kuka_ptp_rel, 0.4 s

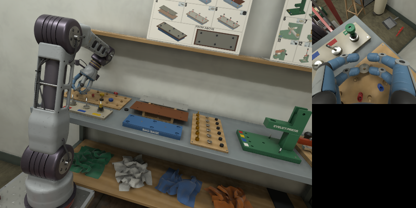R joints -4 6 102 23 99 -48, 628 121 35, -47 36 -81, 64 77 -3, 15, tips 18 -17 129, 18 15 129, -18 19 130, -18 -18 129. Torso joints 52. Base. Camera -172 -417 379, 92 14 -36, 21 -97 15

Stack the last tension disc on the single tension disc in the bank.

PTP_REL {A1 -1.39, A2 -14.98, A3 8.47, A4 -12.10, A5 -7.80, A6 8.47}
GRIP(15.6)
